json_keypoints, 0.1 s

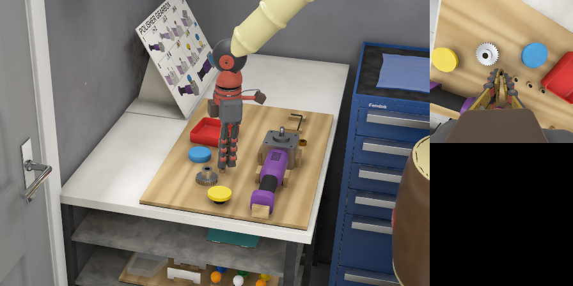R 633 2 50, 0 0 -100, 42 -91 0, 7. Base. Camera 385 1549 943, 15 -87 -48, -98 -19 2
{"arm": {"points": [632.7, 2.7, 169.5, 626.9, 14.4, 49.5, 638.1, -9.9, 49.6]}, "base": [0.0, 0.0, 0.000]}

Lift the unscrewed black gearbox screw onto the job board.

{"arm": {"points": [633.0, 2.9, 162.9, 628.6, 11.5, 42.9, 637.0, -6.6, 42.9]}}
